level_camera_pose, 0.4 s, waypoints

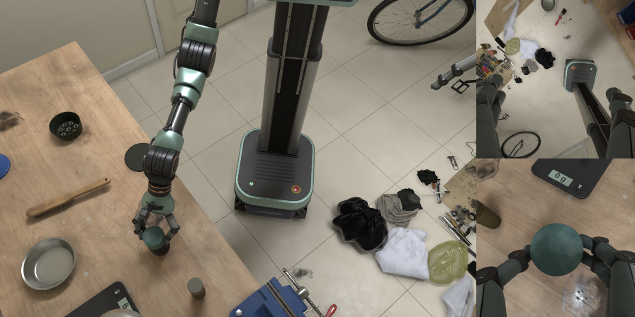R -232 965 323, -17 82 -55, -95 0 30, 51, tips 0 -34 145, 12 34 147, -12 35 146. L 507 584 525, 0 100 0, -99 0 14, 126, tips 0 75 145, 12 -74 147, -12 -74 147. Camera 1948, 0 86 51, 100 0 0
R442741331483582445405500530051t500500500i500500500m500500500 L627646381500600500401500514126t500500500i500500500m500500500

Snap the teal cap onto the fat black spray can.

R442741331483582445405500530036t500522494i500482497m500481496
